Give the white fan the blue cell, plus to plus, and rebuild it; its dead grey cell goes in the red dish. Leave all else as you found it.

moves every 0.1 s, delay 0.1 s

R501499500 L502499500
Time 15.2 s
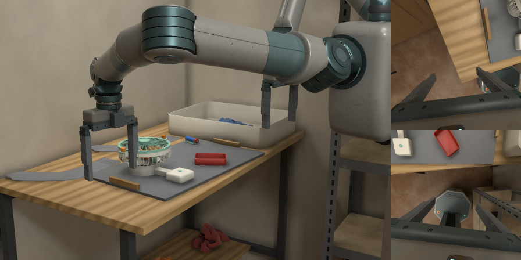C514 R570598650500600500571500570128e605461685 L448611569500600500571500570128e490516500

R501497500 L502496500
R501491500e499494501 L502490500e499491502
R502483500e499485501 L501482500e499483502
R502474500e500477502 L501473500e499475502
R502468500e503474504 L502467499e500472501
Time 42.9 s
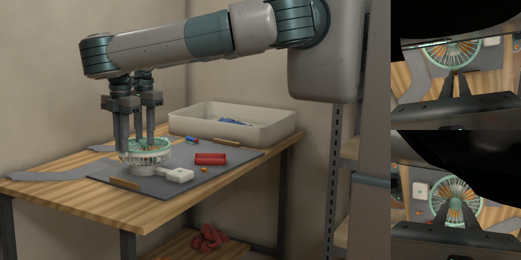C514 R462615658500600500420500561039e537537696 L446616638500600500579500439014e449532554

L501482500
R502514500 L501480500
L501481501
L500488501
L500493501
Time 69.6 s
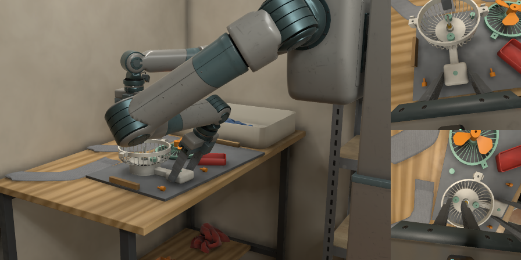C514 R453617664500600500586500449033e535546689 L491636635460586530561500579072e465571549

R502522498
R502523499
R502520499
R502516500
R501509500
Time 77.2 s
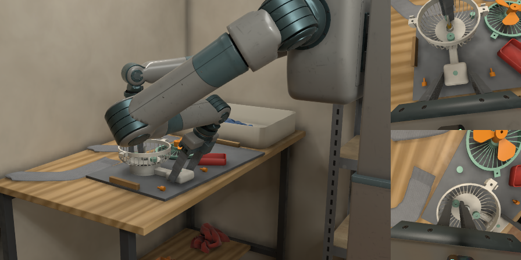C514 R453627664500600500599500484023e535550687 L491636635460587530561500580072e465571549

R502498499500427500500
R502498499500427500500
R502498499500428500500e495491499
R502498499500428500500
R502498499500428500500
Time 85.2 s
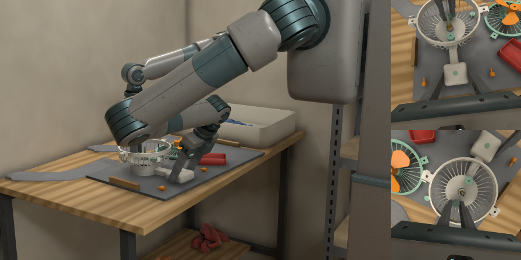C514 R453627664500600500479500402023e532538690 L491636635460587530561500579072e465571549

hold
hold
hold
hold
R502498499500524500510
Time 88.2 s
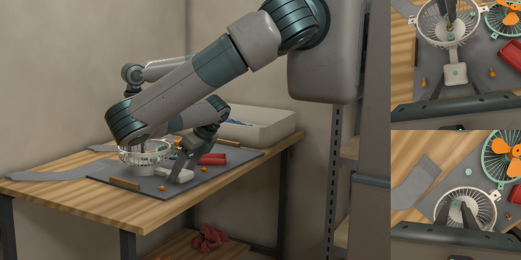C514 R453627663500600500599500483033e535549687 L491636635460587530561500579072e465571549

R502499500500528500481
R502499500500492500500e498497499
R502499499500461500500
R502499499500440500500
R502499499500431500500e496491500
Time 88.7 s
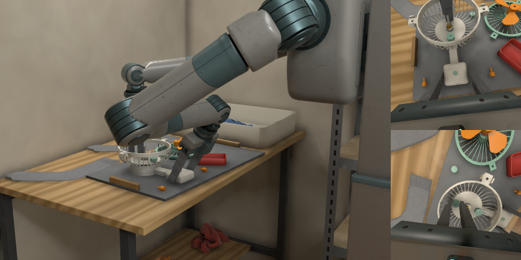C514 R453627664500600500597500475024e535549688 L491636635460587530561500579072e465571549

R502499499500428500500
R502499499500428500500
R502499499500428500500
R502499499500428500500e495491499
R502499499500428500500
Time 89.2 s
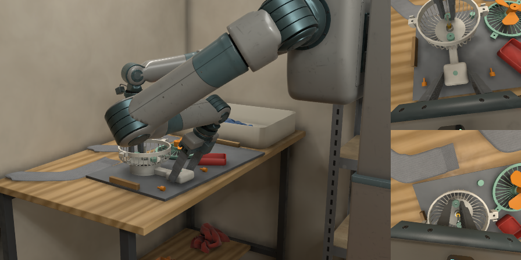C514 R454627664500600500570500571024e534546689 L491636635460587530561500579072e465571549

R502499499500428500500
R502499499500428500500
R502499499500428500500e497493499
R501499499500428500500
R502499499500428500500
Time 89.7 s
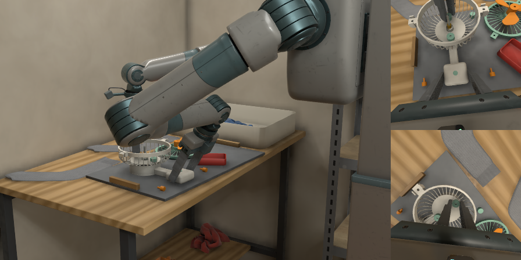C514 R454627664500600500472500596024e534542689 L491636635460587530561500579072e465571549

R502498499500428500500
R502498499500428500500e497495498
R502498499500428500500
R501499499500428500500
R501499499500428500500e497495497
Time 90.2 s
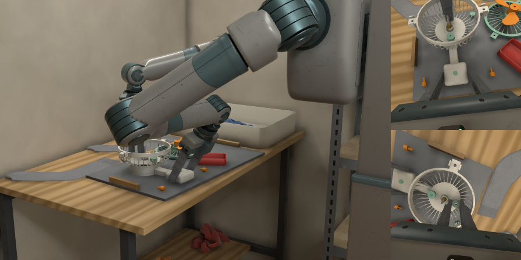C514 R454627664500600500403500523024e533540689 L491636635460587530561500579072e465571549

R502499499500428500500
R502498499500428500500
R502498499500428500500
R502498499500428500500e496496497
R502499499500428500500
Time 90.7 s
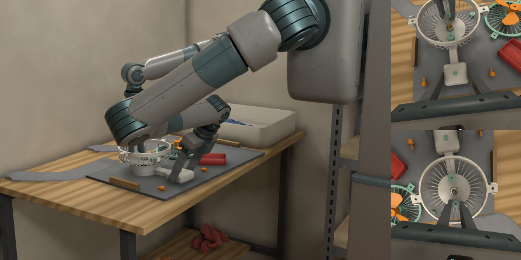C514 R453627664500600500432500426024e532539690 L491636635460587530561500579072e465571549

R502499499500428500500
R502499499500443500500
R502499499499465499500
hold
hold
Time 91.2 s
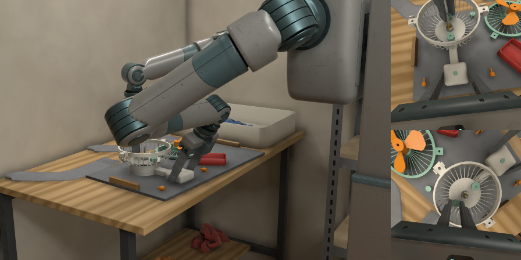C514 R453627664500600500506500400024e532538690 L491636635460587530561500579072e465571549

hold
hold
R502498500500501500510
R502498500500501500509
hold
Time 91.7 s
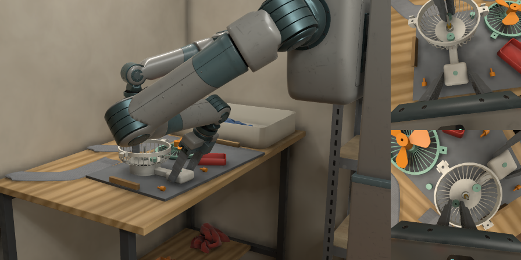C514 R454627663500600500510500400033e532538689 L491636635460587530561500579072e465571549

hold
R501498500500501500500
R501492500500505500500
R501485500500511500500
R501482500500525501500e500490504
R502482500500539501500e498491503
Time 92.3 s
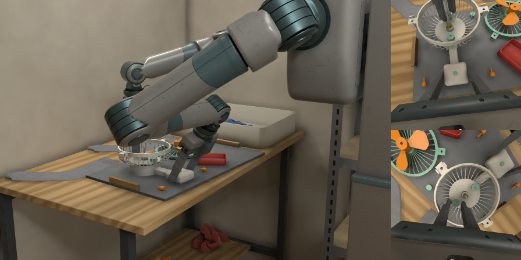C514 R453624664500600500501500400033e532536691 L491636635460587530561500579072e465571549

R502482499500553500500e500493502
R502482499500562500500e499494501
R503484498500566500500e501495502
R505487498500568500500e502497503
R507490496500568500500e503501503
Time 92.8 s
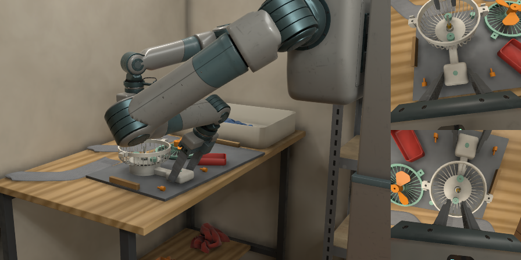C514 R454617663500600500435500424033e533533692 L491636635460587530561500580072e465571549

R509493495500568500500e501502502
R510496493500568500500e502504502
R511498493500567500500e503504503
R511499493499567500500e503511502
R511499493499567500500
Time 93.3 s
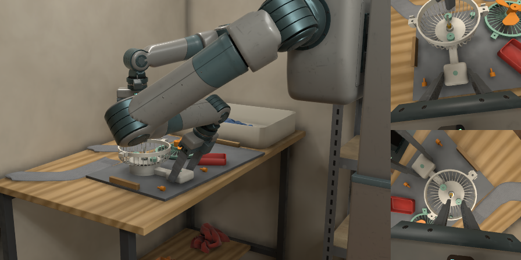C514 R457615661500600500403500523033e535534695 L491636635460587530561500580072e465571549

R511499493500568500500
R511499492500568500500
R511499492500568500500
R512499492500568500500e504510501
R512499492500568500500e504510501
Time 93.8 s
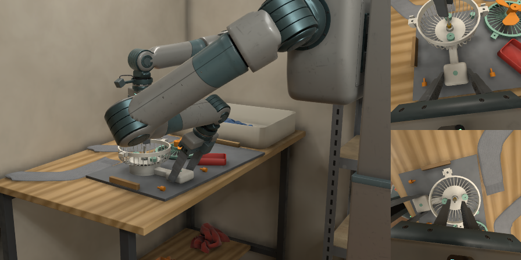C514 R461615657500600500466500594033e537539696 L491636635460587530561500580072e465571549

R512499492500568500500e504509501
R511499493499569500500
R511499492499569500500
R511499492499569500500
R511499492500568500500
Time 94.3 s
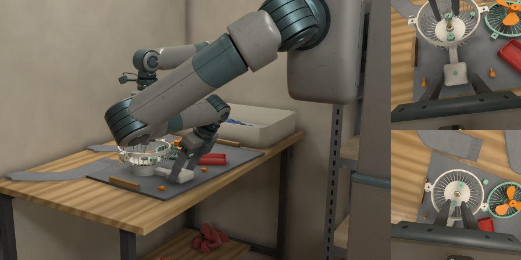C514 R465615655500600500554500584033e539543697 L491636635460587530561500580072e465571549

R511500493500568500500e504515497
R509501494500567500500e504515496
R507503496500565500500e504516495
R505504497500558500500e503516494
R504504498500549500500e503514495
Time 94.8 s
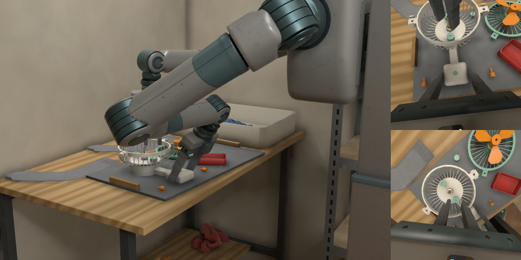C514 R469615652500600500600500501033e541550696 L491636635460587530561500580072e465571549

R502503499500537500500
R502502499500526500500
R501501499500515500500
hold
hold
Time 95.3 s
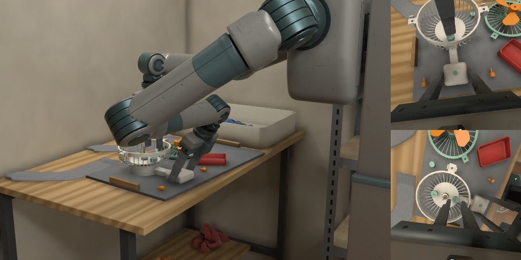C514 R469617651500600500587500450033e542554695 L491636635460587530561500580072e465571549

hold
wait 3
R501505500
R501512500
R501518500
R501520500
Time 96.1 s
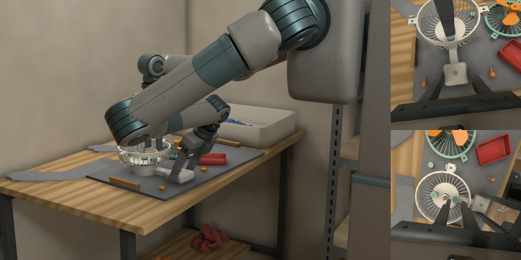C514 R469619651500600500586500449033e543555694 L491636635460587530561500580072e464571549

R501519500
R501516500
R501510500
R501505500500496501481
R501501500500475501500
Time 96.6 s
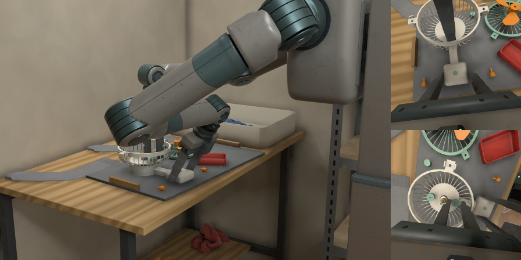C514 R469627651500600500586500449033e544559692 L491636635460587530561500580072e464571549

R502500500500451500500e496486505
R501500499500434500500
R501499499500427500500
R502499499500425500500
R502499499500425500500e494483504
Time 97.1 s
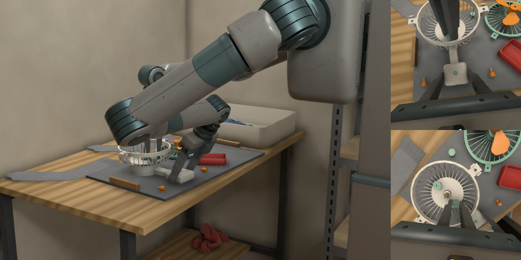C514 R469627651500600500599500512023e543555694 L491636635460587530561500580072e465571549

R502499499500425500500
R502499499500426500500
R502499499500427500500
R502499499500428500500e494486501
R502499499500428500500
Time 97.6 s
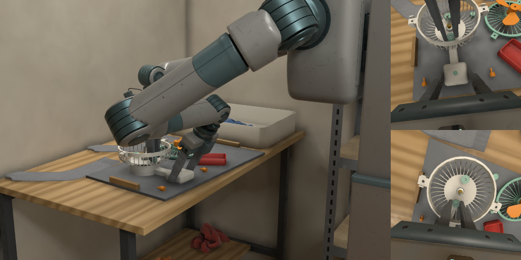C514 R469627651500600500524500597023e540547697 L491636635460587530561500580072e465571549

R502499499500428500500
R502499499500428500500
R502499499501428500500e495488499
R502499499501428500500
R502499499500428500500
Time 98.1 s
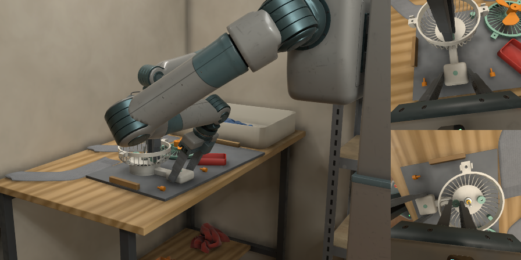C514 R469627651500600500435500576023e539543697 L491636635460587530561500580072e465571549

R502499499500428500500
R501499499500428500500e496490499
R501499499500428500500
R501499499500428500500
R501499499500428500500
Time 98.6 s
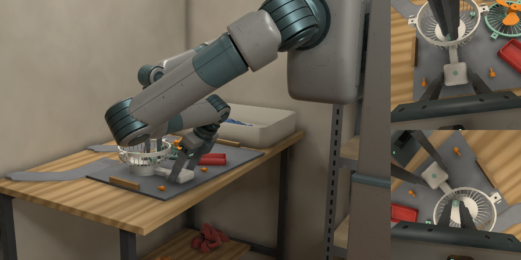C514 R469627651500600500402500481022e538538697 L491636635460587530561500580072e465571549

R501499499500428500500e497493498
R501499499500428500500
R501499499500428500500
R501499499500433500500e497494498
R501499499500454500500
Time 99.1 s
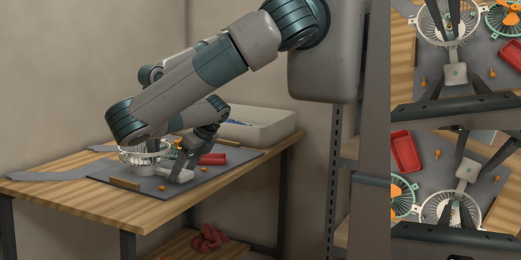C514 R469627651500600500479500402022e537535697 L491636635460587530560500580072e465571549

R501499499500476500500
hold
hold
hold
R501499500500504500511
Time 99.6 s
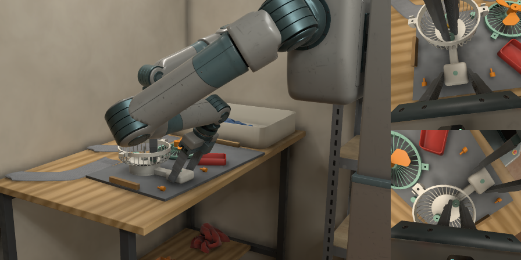C514 R469627651500600500510500400022e536534697 L491636635460587530560500580072e465571549

R501499500500524500500
R501499500500547500500
R501499500500563500500e501506499
R502499501500570500500
R501499501500571500500
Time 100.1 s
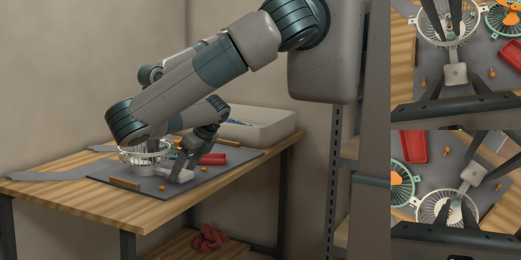C514 R469627651500600500458500409033e537536697 L491636635460587530561500580072e465571549

R502499500500572500500
R501499500500572500500e501508498
R501499500500572500500
R501499500501572500500
R502500500501572500500
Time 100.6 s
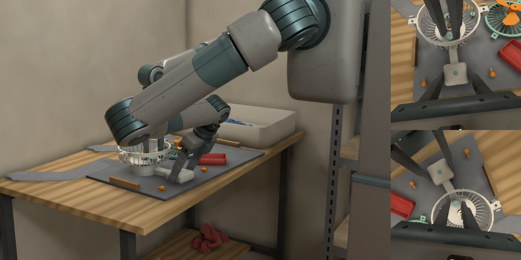C514 R469627651500600500402500481033e538538697 L491636635460587530561500580072e465571549

R501499499500572500500e502511498
R501499500500572500500
R501499500500572500500e502509498
R502500500500572500500
R501499500500572500500
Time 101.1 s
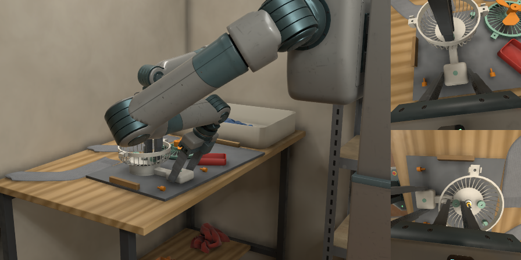C514 R469627651500600500436500577033e539543697 L491636635460587530561500580072e465571549

R501499500500572500500e502512497
R501499500500572500500
R501499500500572500500
R501499500500572500500e503513496
R502500500500572500500
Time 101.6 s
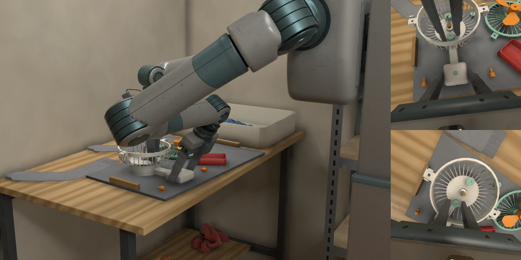C514 R469627651500600500536500593033e540548696 L491636635460587530561500580072e464571549

R502500500500572500500
R501499499500573500500e503515494
R501499499500574500500
R501499500501575500500
R502500500500571500500e504516493
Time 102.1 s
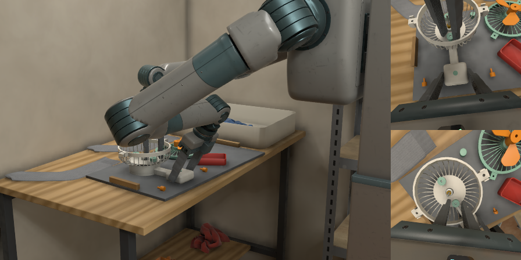C514 R469627651500600500599500513033e542554695 L491636635460587530561500580072e465571549

R501499500500551501500
R501499500500523501481
R501499500500485500500
R502499500500454500500
R502499500500434500500e494484505
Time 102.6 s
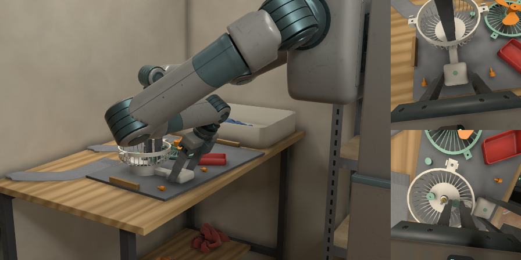C514 R469627651500600500590500456023e543558693 L491636635460587530561500579072e465571549

R501499500500427500500
R501499500500426500500
R501499500500427500500e494483503
R501499500500427500500
R501499500500428500500
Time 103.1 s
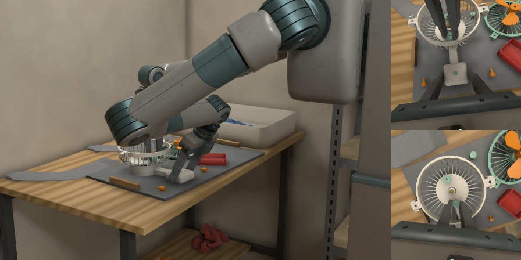C514 R469627651500600500585500553023e542552695 L491636635460587530561500579072e464571549

R501499500500428501500
R501499500500428501500e495486502
R501499499500428501500
R501499499500428500500
R501499499500428500500
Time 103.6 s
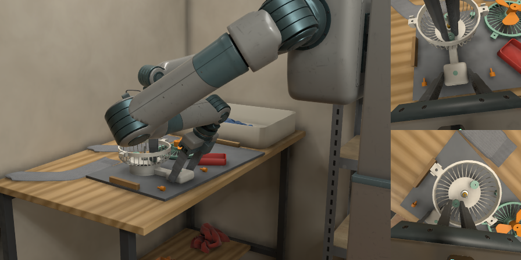C514 R469627651500600500485500599023e540544697 L491636635460587530561500579072e465571549

R501499499500428500500e495488499
R501499499500428500500
R501498499500428500500
R501498499500428500500
R501498499500428500500e496491499
